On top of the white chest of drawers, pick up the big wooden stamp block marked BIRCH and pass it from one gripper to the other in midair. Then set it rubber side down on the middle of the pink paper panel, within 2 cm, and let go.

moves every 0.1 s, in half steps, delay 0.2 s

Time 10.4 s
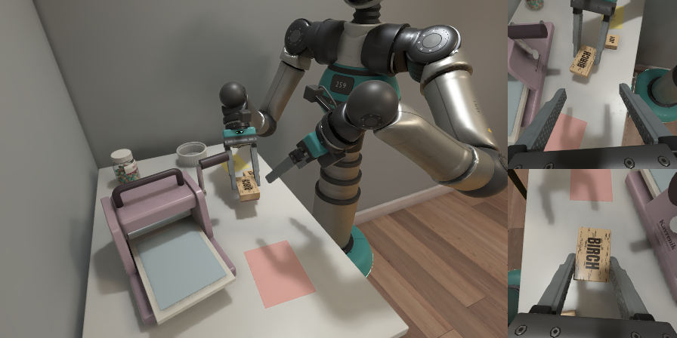C533 R493605389517579441405498470047e503600471 L513585372455577545576506565080e597573353

R536480476495462502500e477482476
R532482479496464500500e467476485
R525482484496470500500e462472491
R517484489497478501500e468476496
R510488494497486501500e476482498
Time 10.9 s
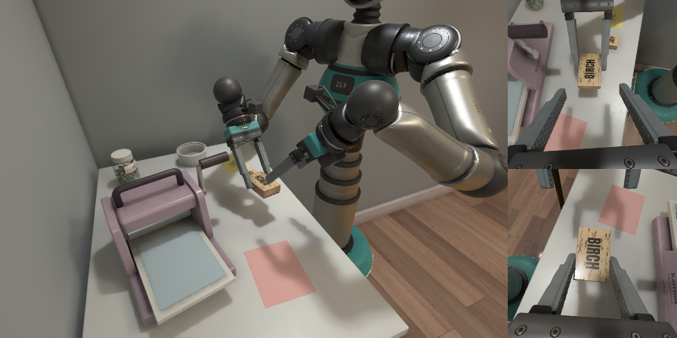C533 R502599383535577447420495440047e496594466 L513585372455577545576506565080e597573353

R506492497e486490501
R503498499500498500500
R500498500
hold
hold
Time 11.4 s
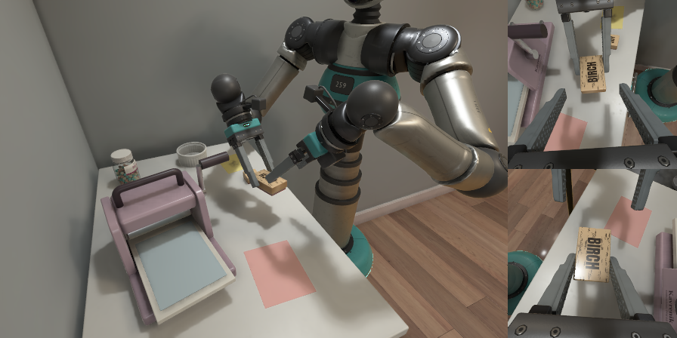C533 R503597382538577449424494435047e492592465 L513585372455577545576506565080e597573353

L498510504498500499486
L494524508
L485538515500500500500
L480548521
L480544521
L484532517
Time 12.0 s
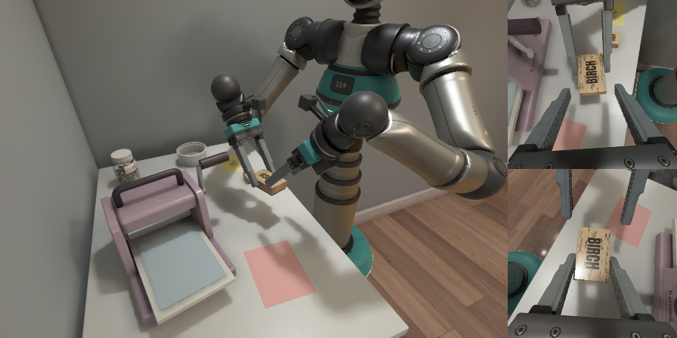C533 R503597382538577449424494435047e492592465 L510592375456578545576506565066e597576355

L490520510
L494510506
L496504503
hold
hold
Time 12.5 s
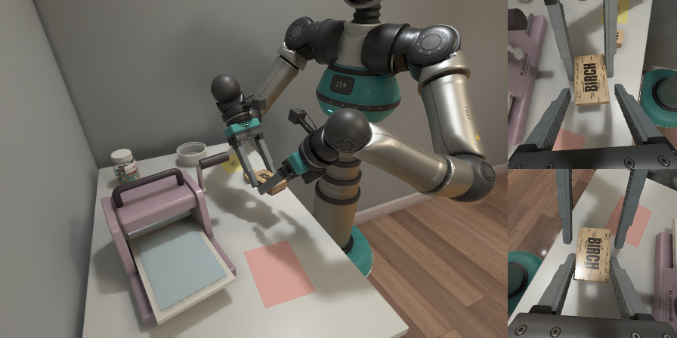C533 R503597382538577449424494435047e492592465 L508597378456578545576506565066e595579356

hold
L501500498500500500460
L501500498500500500460
L500500500500500500460
L502500501500500500460
L502500501500500500460
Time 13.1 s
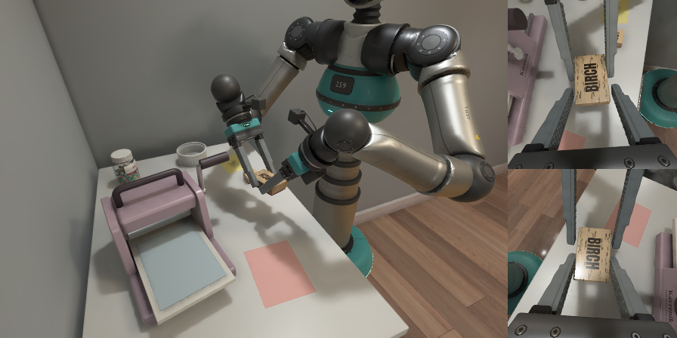C533 R503597382538577449424494435047e492592465 L508597378456578545576506565048e596579356

L500500500500500500490
L500500500500500500490
L500500500500500500490
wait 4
R500500500500500500533
hold
hold
hold
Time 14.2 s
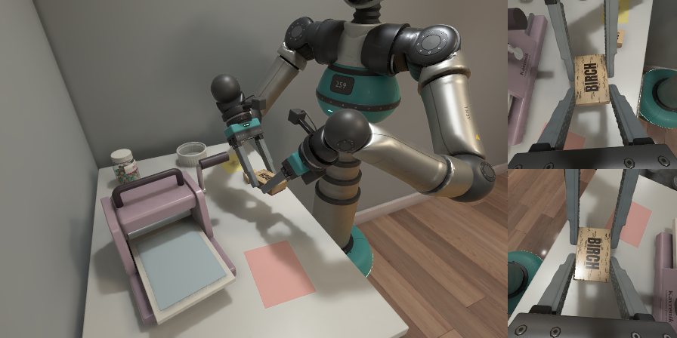C533 R503597382538577449425494435054e492592465 L508597378456578545576506565048e596579356

hold
hold
R499498502
R498496504
R494488506498500499500 L501498498500498500500
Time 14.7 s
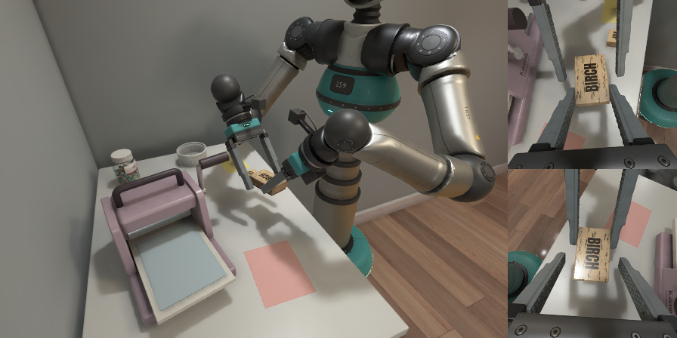C533 R503597383538577449424494435080e492592465 L508597378456578545576506565048e596579356

R492480511496500498500 L504494493502494501500
R491470518496500495500e477486522 L507492474504486502500
R491460520492500494500e471480528 L511492445504478502500
R499454520491500491500 L512502418504472500500
R509450514488498489500 L513514400506470501500
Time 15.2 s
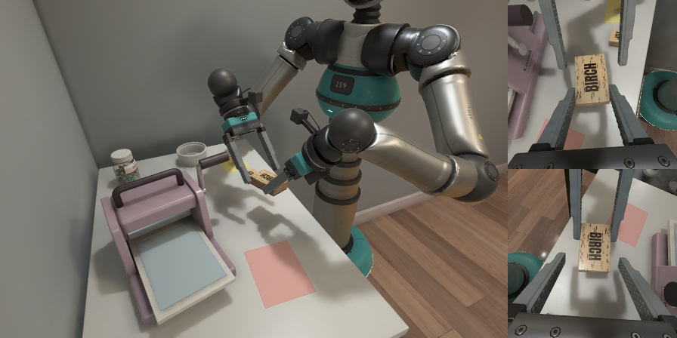C533 R502592386540574447424494435080e488589469 L509596374452577542571505571048e600578356

R513456509488498489500 L510528392506472501500
R512464507489498492500 L509538391504472502500
R509474505492500494500 L506546404504470502500
R507482504496500495500 L505552419504470502500e508514511
R503490504 L503546443502476501500
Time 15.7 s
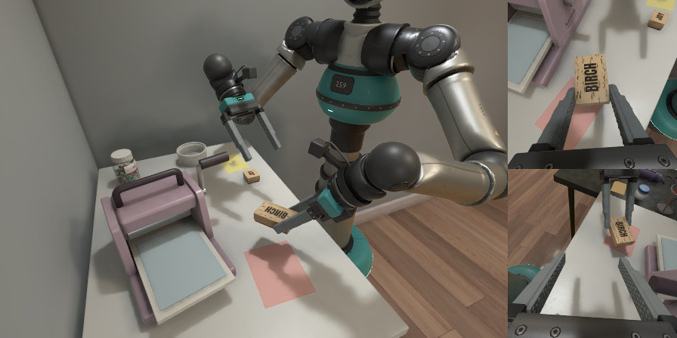C533 R504580389547565440425494435080e487589471 L512603347441574532549502587048e606577356

L499532472502482501500
L499518490500490500500
hold
hold
hold
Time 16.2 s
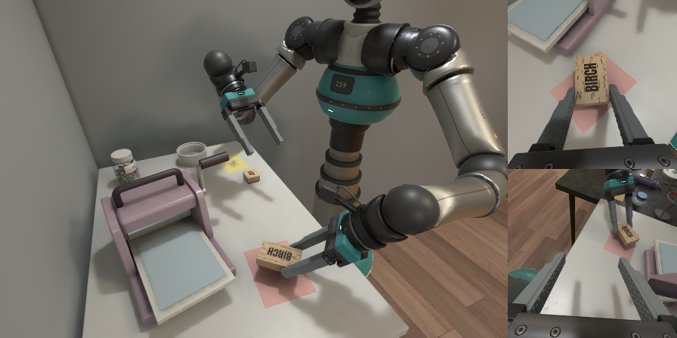C533 R504578390547563439424494435080e487589471 L513612336436573523534500594048e608580358

hold
L499504502
L499512502
L499520502
L497524501
L497522501
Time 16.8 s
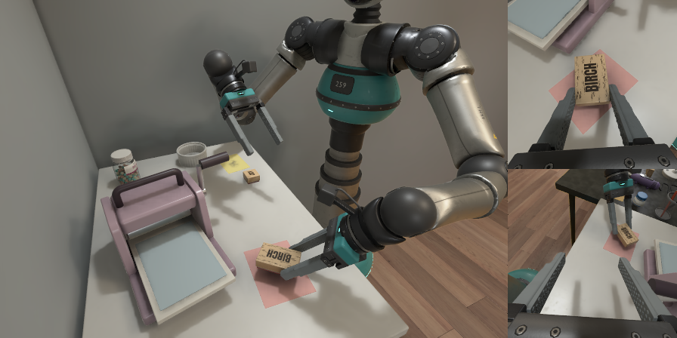C533 R504579389547564439424494435080e487589471 L512615337436573523534500594048e607580358

L500518500
L502512501
L500506500
hold
hold
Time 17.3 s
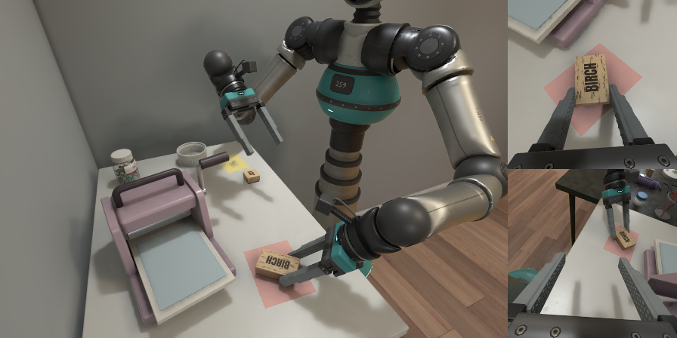C533 R504578390547564439424494435080e487589471 L512618337436573523534500594048e607581359

hold
L500504500500500500533
hold
hold
hold
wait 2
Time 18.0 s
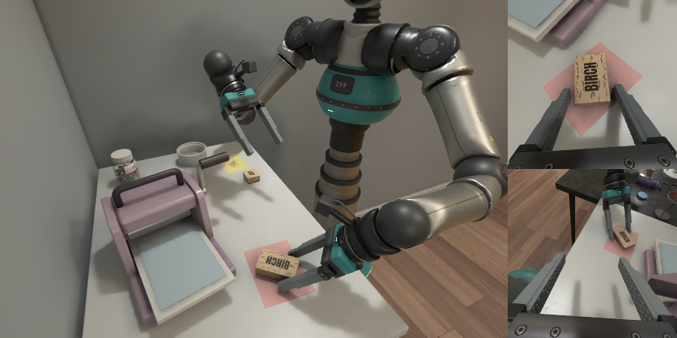C533 R504579390547564439424494435080e487589471 L512619337436573523534500594074e607582359

L505494498
L511486497
L523470492
L534448487
L543430484
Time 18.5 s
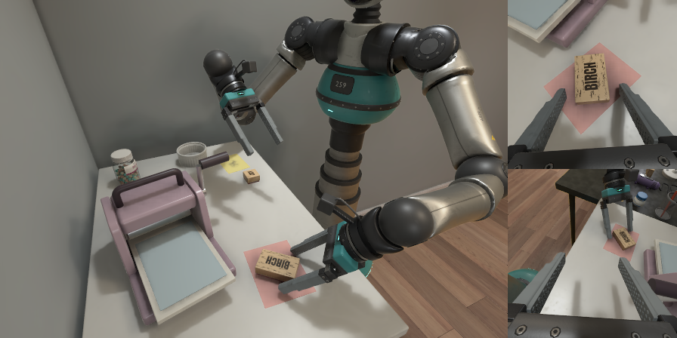C533 R504579389548564439424494435080e487589471 L514616336436573523534500594080e609580359

L543426484
L533438488
L523456492
L514476496
hold
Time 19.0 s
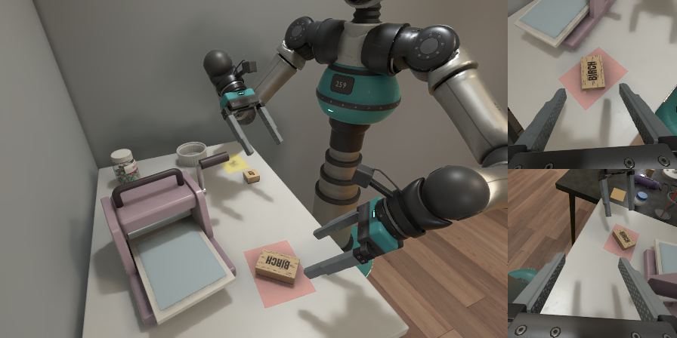C533 R504578390548563439424494435080e487589471 L524599333436573523534500594080e617572355

hold
hold
hold
hold
hold
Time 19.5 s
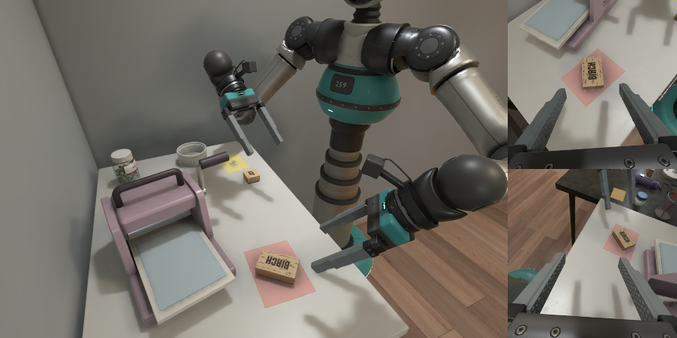C533 R504579389548564439424494435080e487589471 L525598332436573523534500594080e617572355

hold
hold
hold
hold
hold
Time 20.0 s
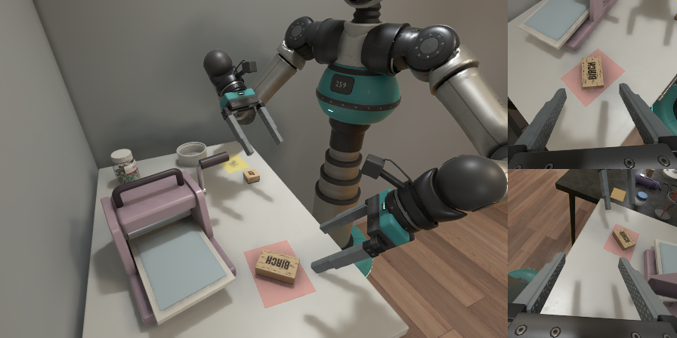C533 R504579389547564439424494435080e487589471 L525598332436573523534500594080e617572355

done
